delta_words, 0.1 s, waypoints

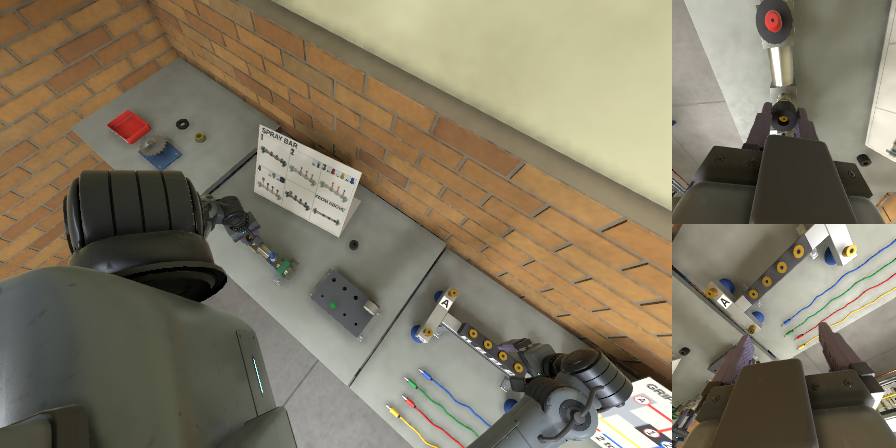R 429 734 -45, 0 100 0, 38 0 -92, 94. L -300 919 354, 0 100 0, 82 0 57, 34. Base. Camera 1045, 0 91 40, 100 0 0

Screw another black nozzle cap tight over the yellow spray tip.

R right 0 L down 5 cw 1 close 8 B501500500
